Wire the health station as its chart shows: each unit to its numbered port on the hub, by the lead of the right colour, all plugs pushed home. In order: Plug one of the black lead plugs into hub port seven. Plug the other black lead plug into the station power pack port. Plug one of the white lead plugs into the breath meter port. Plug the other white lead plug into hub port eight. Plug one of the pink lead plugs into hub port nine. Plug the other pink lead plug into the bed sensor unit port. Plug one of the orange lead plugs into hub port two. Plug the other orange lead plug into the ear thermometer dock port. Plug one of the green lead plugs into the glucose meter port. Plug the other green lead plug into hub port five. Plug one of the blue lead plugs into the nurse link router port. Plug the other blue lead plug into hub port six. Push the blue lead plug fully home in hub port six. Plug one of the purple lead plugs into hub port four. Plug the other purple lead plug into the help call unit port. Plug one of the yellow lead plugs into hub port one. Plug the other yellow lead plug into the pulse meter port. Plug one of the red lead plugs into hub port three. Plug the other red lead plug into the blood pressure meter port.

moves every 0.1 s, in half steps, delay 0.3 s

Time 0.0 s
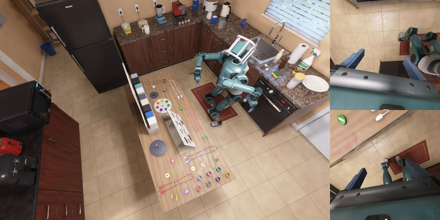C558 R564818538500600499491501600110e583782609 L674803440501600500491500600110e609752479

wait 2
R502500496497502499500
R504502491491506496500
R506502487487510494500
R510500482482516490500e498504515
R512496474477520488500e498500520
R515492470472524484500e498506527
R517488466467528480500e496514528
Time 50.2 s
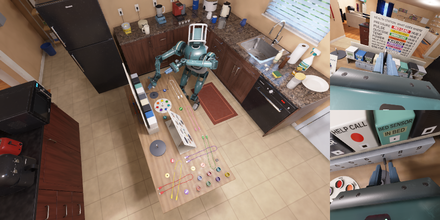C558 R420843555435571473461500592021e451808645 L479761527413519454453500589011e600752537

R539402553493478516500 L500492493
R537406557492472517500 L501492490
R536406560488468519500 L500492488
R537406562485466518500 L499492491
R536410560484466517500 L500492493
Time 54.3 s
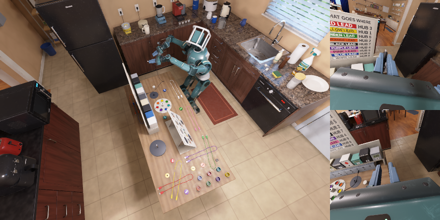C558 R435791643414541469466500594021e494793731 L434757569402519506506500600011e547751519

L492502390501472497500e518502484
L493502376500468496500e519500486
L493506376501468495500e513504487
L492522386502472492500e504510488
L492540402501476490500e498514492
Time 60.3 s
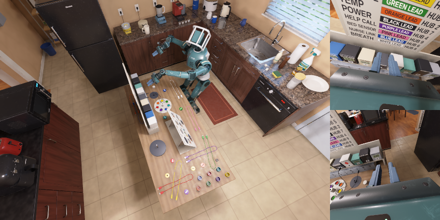C558 R435791643414541469466500594021e494793731 L428786518416542466463500593021e546760513

R502498492 L545446508496500512500e541484482
R504500488 L555474513497502507500e545492477
R506500487 L564500517e550500474
R505500485 L574528518501502497500e552508471
R506500482501500497500 L584548519503502493500e556514469
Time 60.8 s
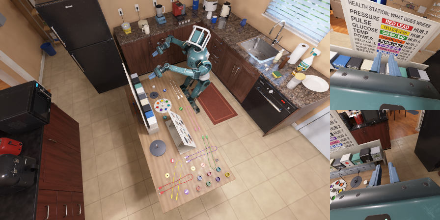C558 R435791641414541469466500594021e492793729 L439767520411529465463500593021e556755509

R506500480 L590562520505502490500e556520469
R506500480 L593572523504502488500e555524471
R505500481 L589572523504502488500e550526474
R504500484 L581564521504502488500e544526480
R504500488 L560548515504500491500
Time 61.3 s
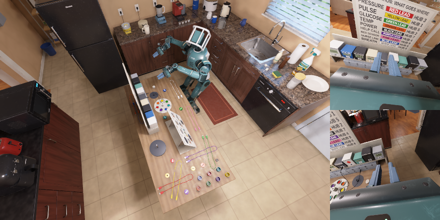C558 R437791636415542469466500594021e489793725 L462780526412534467465500594021e572760501

R502502492 L537532508501500495500
L516516504500500496500
L504508502501500497500
R502500499
hold
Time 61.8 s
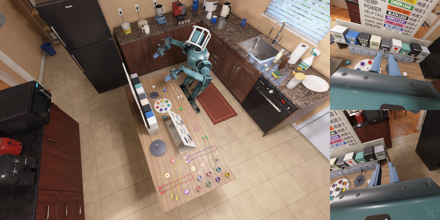C558 R438791633415542469466500594021e486793722 L477791530414540469466500594021e580765497

B500499501
B496496507
L500500500 B490489518
R502498503 B483480530
B478474539
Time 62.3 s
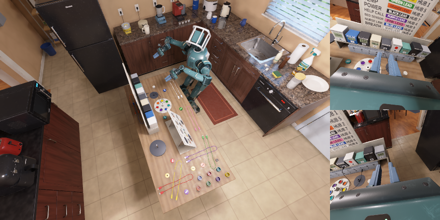C558 R438792633415542468465500594021e486793722 L477791530415541468465500594021e581764498

B474470545
R500500500 B473468548
B474469547
B477472542
B482478534
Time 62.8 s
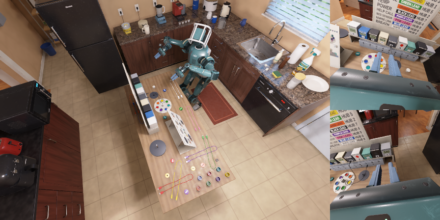C558 R445791629421542456451500587021e479793724 L499791533420541456451500587021e607765518

B487485524
B494493511
hold
hold
hold
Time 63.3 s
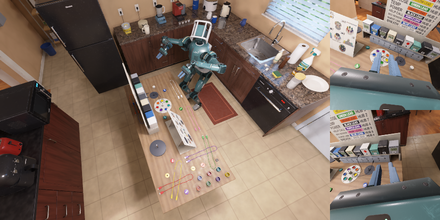C558 R450791628426542447442500581021e473793725 L515791538426541447442500581021e623765534

hold
hold
hold
R508506486502494499510 L504502495500498500510
R519512465502488496500 L510504489501494497500
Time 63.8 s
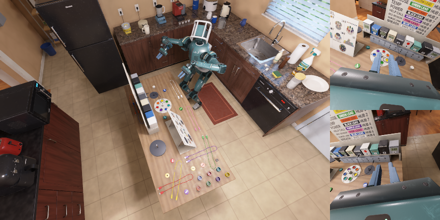C558 R450791627426542447442500581021e473793725 L515791538426541447442500581021e623765534

R533522438504478495500 L515508479502488496500
R546530414506468494500 L522512470502484496500
R555534399509464492500e482506431 L526514466504482495500
R558536395509462492500e486504427 L528514465504482495500e509506499
R560536394509460492500e490508426 L528512465504482495500e509500499
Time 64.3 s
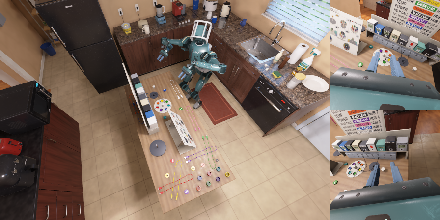C558 R457796614437546438429500571031e470794717 L518793534431543442435500576031e624765534

R559536396509460492500 L528512465504482495500e507502500
R561538395510460494500 L528514465505480497500e507506500
R560538394511458495500 L528514465505480497500e504506500
R559536396511458495500 L528514465504482495500e506506499
R558536399510460497500 L529514466504482495500e506506499
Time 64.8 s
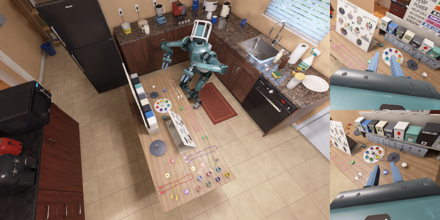C558 R474806585467557425408500540031e468796695 L526796524444548433423500564031e627767534

R560536398511460498500 L529514466505480497500e506506499
R560536398512460500500 L529514466505480497500e504504500
R556534400512460500500 L529514466505482497500e505502501
R558536402512460500500 L529512466505482497500e507504500
R555544410510464501500 L527514467505482497500
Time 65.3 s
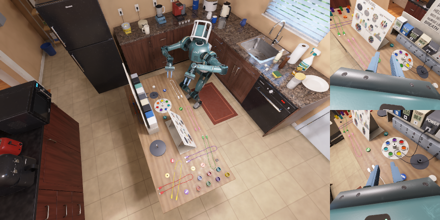C558 R490817557498566425400500503031e474797669 L534800514459553426413500549031e628769534

R549552423508470502500 L527514467505482497500
R540566443507476503500 L525512471504482500500
R535578462504480502500 L523510472504484500500
R528594481503488501500 L523510472503484498500
R523604495503494501500 L522510475503484498500
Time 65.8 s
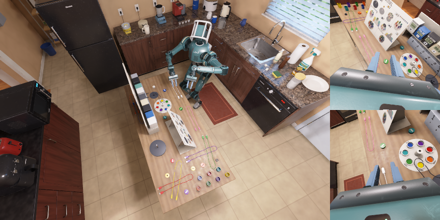C558 R505830534520573435404500471031e491801644 L541804505473558423406500533031e630770533

R520608506e510552505 L520510479504486500500e502514496
R516600511e505548511 L518508480504488500500e501514495
R511576510 L514508484503492498500
R508546505 L506504491502496499500
R504522502 L504502495
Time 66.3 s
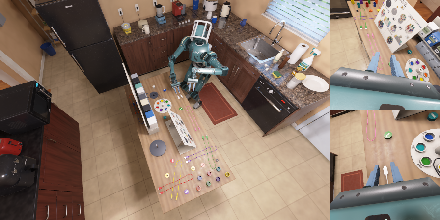C558 R511858533523575438406500465031e497815642 L547807499485561422402500519031e630773533

L502500499500498500500
hold
hold
hold
hold
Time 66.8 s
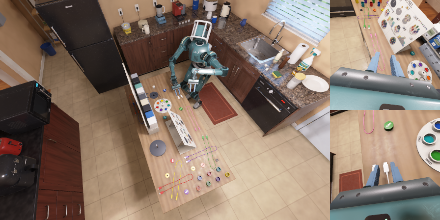C558 R512864533523575438406500465031e498818643 L548807497487562423401500517031e630773533

R502520499
R503538498497502499500
R503544498
R500540500
R500528500
R500516500
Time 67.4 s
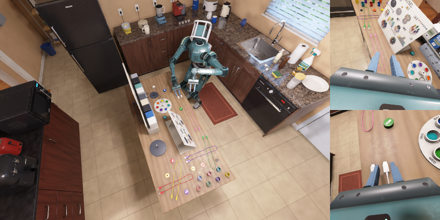C558 R513871533523574437406500466031e500822643 L548807497487562423401500517031e630773533

R500506500
R500502500
hold
hold
hold
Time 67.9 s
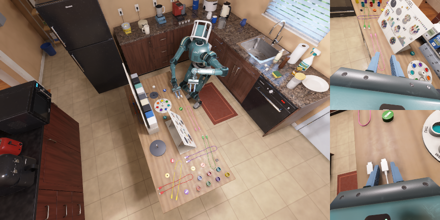C558 R513875533523574437406500466031e501824643 L548807497487562423401500517031e630773533

R500502500
R500504500
R500506500
R500500500
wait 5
R501500497500500500469
R501500495
hold
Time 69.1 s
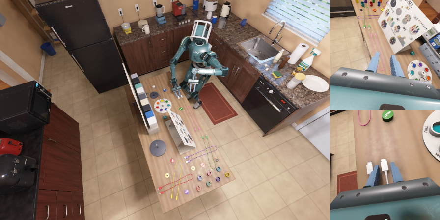C558 R513875533523574437406500466031e502824643 L548807497487562423401500517031e630773533

hold
hold
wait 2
R500472500
R495440503 L498504504
R481418519500504500500 L490520518502494499500
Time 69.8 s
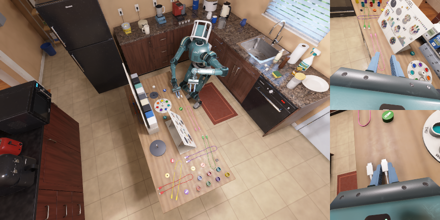C558 R513875532523574437406500466017e502824642 L548807497487562423401500517031e630773533

R466410537497510499500 L479542534504486500500
R449410552496514498500e428464562 L467560550506480499500
R440412562496516498500e429462571 L463572562506476499500
R437416569496518498500 L462576565507476500500
R437418569495518499500 L462576565510476501500e400506505
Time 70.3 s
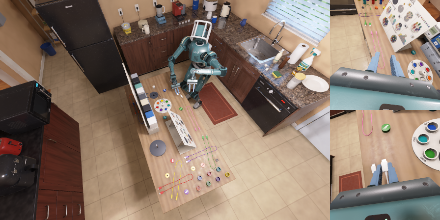C558 R508856538519573434404499471017e488816651 L545814503492564423400500510031e620771531

R435416567495518499500 L461576563510476501500e399512510
R434416568496518498500 L459576564507476500500e399524515
R435418567495516499500 L461574566507476500500e406532519
R437418566495516499500 L461576566508476502500
R440422562496516500500 L461578563508476502500
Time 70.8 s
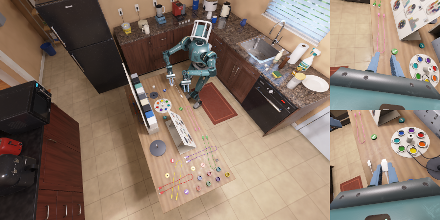C558 R490833557508569428401500488017e474806672 L534835520510569428401500487031e592774533

R448432553497516499500 L463578558507480503500
R470460532 L474580534504488502500
R492490510500502500500 L488572507e473536514
R499500498 L496546498
L499514498
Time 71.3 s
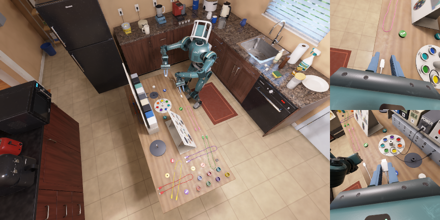C558 R474812573498566425400500503017e469799686 L523857537523574436406500466031e571788540

hold
hold
L500512500
L502524499502500499500
L503536501
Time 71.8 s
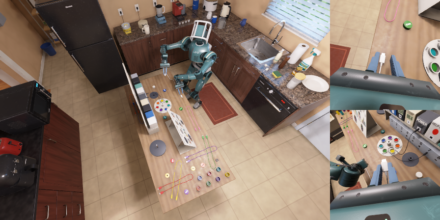C558 R474812573498566425400500503017e469799686 L522864537523574437406500465031e569790541

L503542501501500502500
L502538499
L502526499
L500516500
L500510500
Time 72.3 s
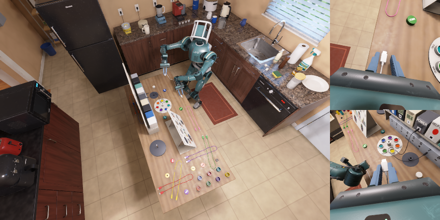C558 R474812573498566425400500503017e469799686 L523873537523575438406500465031e569796541

hold
hold
hold
L500502500
L500504500
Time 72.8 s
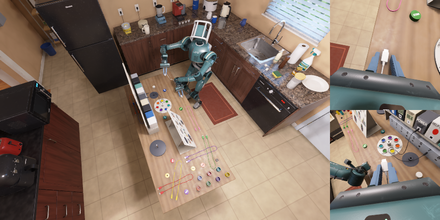C558 R474812574498566425400500503017e469799686 L523876537523575437406500465031e568798542

L500506500
L500500500
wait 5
L500500500500500500469
hold
hold
hold
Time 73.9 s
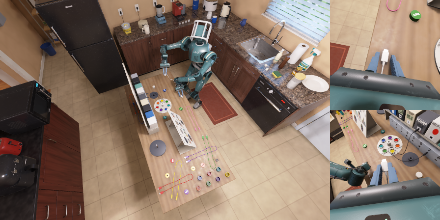C558 R474812573498566425400500503017e469799686 L523876537523575438406500465027e568798542

hold
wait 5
R498498501 L500468500
R497490507500504500500 L497436507
R489458528496514500500 L491422527
R478426548491524501500 L487424548e486462511
